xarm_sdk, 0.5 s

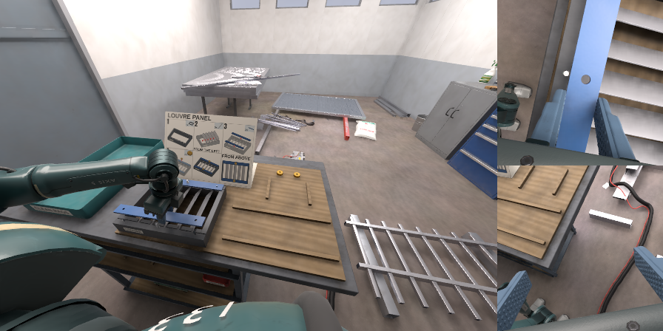R 349 -391 288, 53 48 -70, 64 -77 -5, 110. L 328 372 105, -5 29 -96, 99 15 0, 31. Base. Camera 112 28 538, 75 26 -61, 32 -95 0
right.set_servo_cartesian([348.6, -391.2, 288.4, -176.3, -45.3, 37.0])
right.set_gripper_position(850)
left.set_servo_cartesian([327.6, 371.7, 104.7, -179.8, -16.9, 98.7])
left.set_gripper_position(241)
base.move(0.0, 0.0, 0.0)

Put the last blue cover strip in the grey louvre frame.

right.set_servo_cartesian([348.0, -391.2, 288.6, -176.3, -45.3, 37.0])
left.set_servo_cartesian([307.2, 369.7, 79.3, -180.2, -17.0, 98.5])
left.set_gripper_position(0)
